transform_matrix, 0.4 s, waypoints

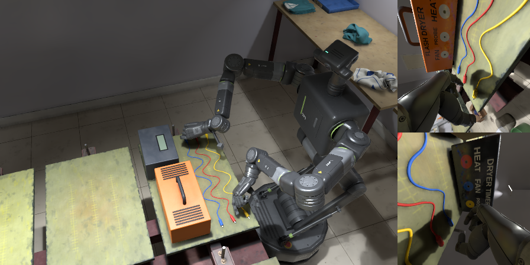R 580 -213 52, 11 -70 -71, 99 15 0, 12, tips 18 28 107, 18 66 108, 6 43 74, -10 40 66, -22 39 60. L 438 251 44, -15 70 -70, -98 -5 17, 52, tips 15 -1 124, 15 -92 125, 6 -44 74, -10 -40 66, -21 -39 60. Base. Camera 824 905 1286, -17 -66 -73, -97 25 1
right matrix: -0.106 0.989 0.107 0.580 0.702 0.151 -0.696 -0.213 -0.705 0.001 -0.710 0.052; gripper: 0.012; thumb: 0.018 0.028 0.107; index: 0.018 0.066 0.108; middle: 0.006 0.043 0.074; ring: -0.010 0.040 0.066; little: -0.022 0.039 0.060
left matrix: -0.085 -0.984 -0.154 0.438 -0.716 -0.047 0.697 0.251 -0.693 0.169 -0.701 0.044; gripper: 0.052; thumb: 0.015 -0.001 0.124; index: 0.015 -0.092 0.125; middle: 0.006 -0.044 0.074; ring: -0.010 -0.040 0.066; little: -0.021 -0.039 0.060
base: 0.000 0.000 0.000

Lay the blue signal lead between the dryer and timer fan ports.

right matrix: -0.107 0.989 0.106 0.580 0.702 0.151 -0.696 -0.213 -0.704 0.000 -0.710 0.051; little: -0.021 0.039 0.060
left matrix: -0.087 -0.983 -0.159 0.473 -0.716 -0.049 0.696 0.256 -0.693 0.174 -0.700 0.022; thumb: 0.016 -0.002 0.124; middle: 0.007 -0.044 0.074; ring: -0.009 -0.040 0.066
